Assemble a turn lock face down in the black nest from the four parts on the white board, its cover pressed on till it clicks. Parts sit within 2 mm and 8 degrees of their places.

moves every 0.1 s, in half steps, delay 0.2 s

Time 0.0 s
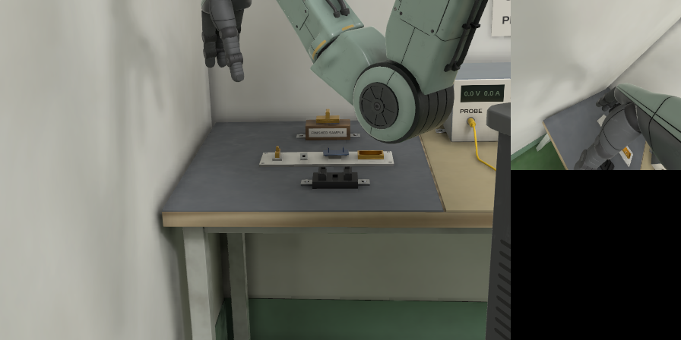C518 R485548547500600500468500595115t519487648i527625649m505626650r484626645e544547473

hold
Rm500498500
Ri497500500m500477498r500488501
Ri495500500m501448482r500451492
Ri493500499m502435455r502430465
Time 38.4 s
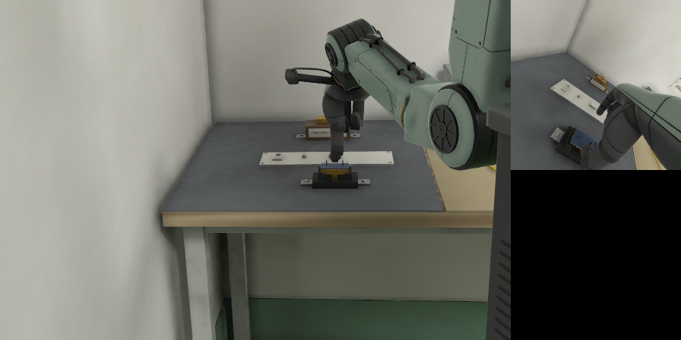C518 R533592578496599517511484598047t520510644i519600646m508552590r487548580e564552459

R501454493533502509500t502496501
R501454493533502509500t501497500
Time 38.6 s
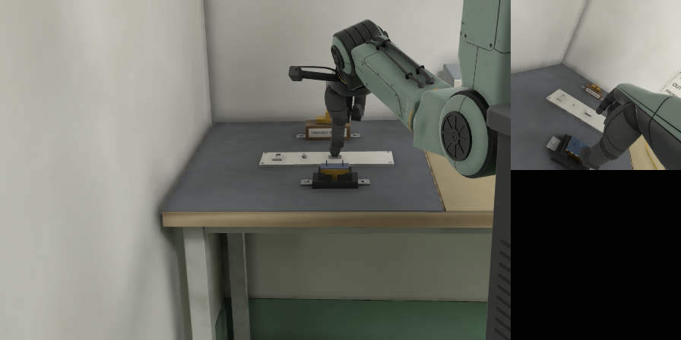C518 R533587578493596528512473596052t520507648i520605649m508552590r487548580e566552453

R500456496533500509500t498498500
R500460496531500510500
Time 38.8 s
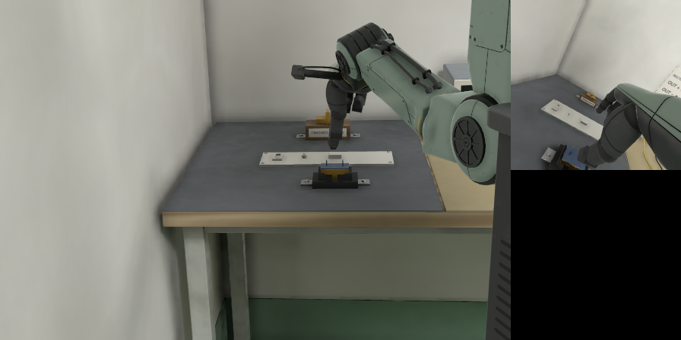C518 R533582577490591540514462591056t522505649i519608650m508552590r487548580e568552448

R500462496528500509500
R501472497520500506500
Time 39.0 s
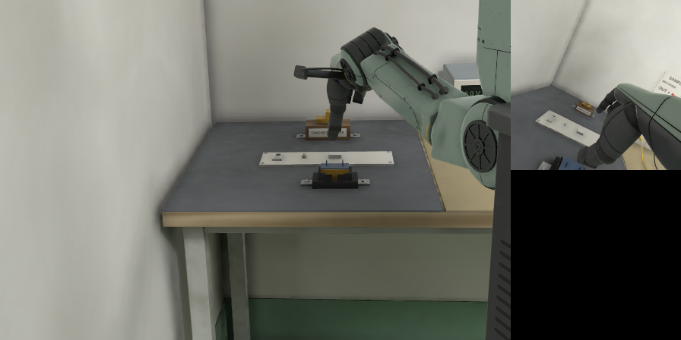C518 R533575577486584553515449585057t520504649i519608650m508552590r487548580e570552441

R501482497513498505500
R500490500508498503500
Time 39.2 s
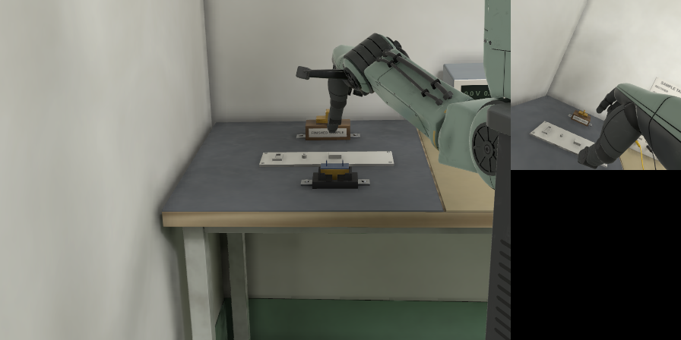C518 R533572577485580558516444581057t520504649i519608650m508552590r487548580e571552439

hold
hold
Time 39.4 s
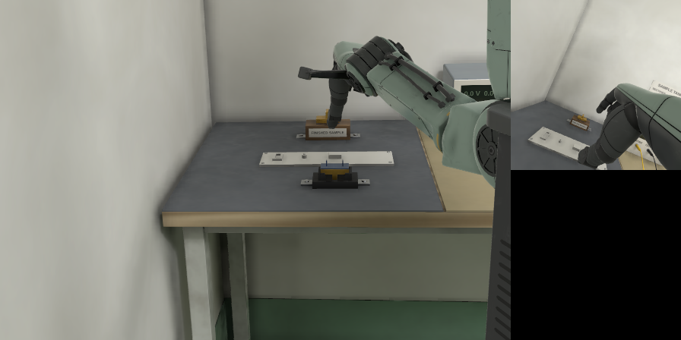C518 R533570577483577561516441579057t520504649i519608650m508552590r487548580e572552438

hold
hold
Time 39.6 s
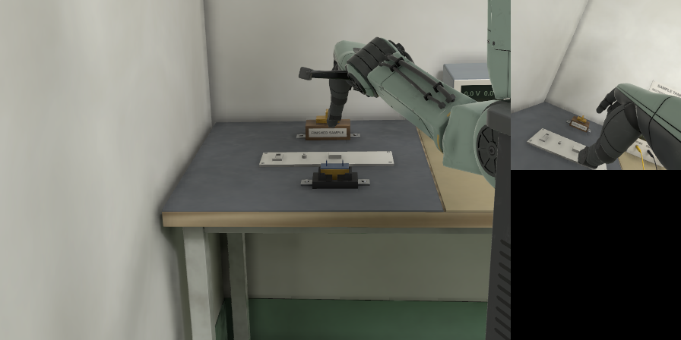C518 R533570577483577562517440579057t520504649i519608650m508552590r487548580e572552437

hold
hold
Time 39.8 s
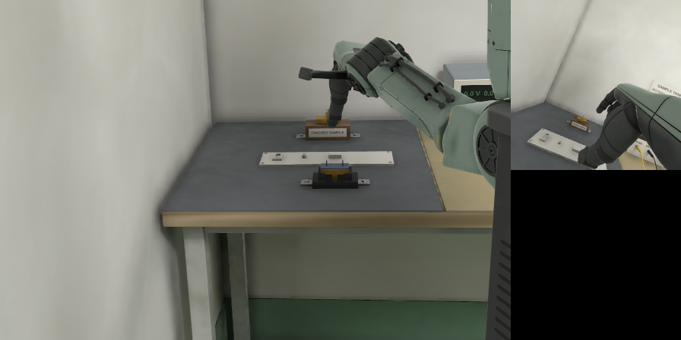C518 R533570577483577562517440578057t520504649i519608650m508552590r487548580e572552437

hold
hold
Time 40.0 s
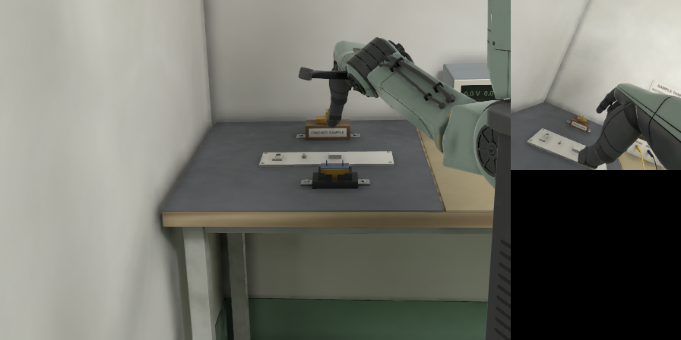C518 R533570577483577562517440578057t520504649i519608650m508552590r487548580e572552437

hold
hold
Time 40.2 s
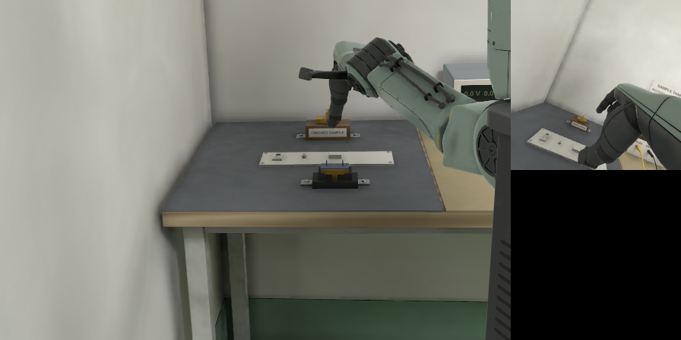C518 R533570577483577562517440579057t520504649i519608650m508552590r487548580e572552437

done
